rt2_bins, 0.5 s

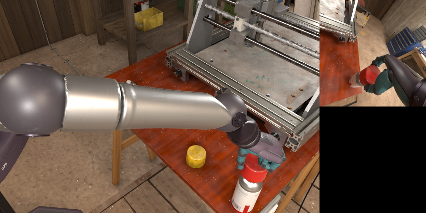R 757 61 204, 0 0 -100, 98 17 0, 57, tips 15 9 125, 24 81 125, 7 82 125, -10 43 56, -22 42 51. Camera 553 -389 804, -7 73 -68, 100 9 0

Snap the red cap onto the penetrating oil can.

0 130 129 105 128 128 128 142 128 128 128 128 128 128 128 128 128 128 128 128 128 128 128
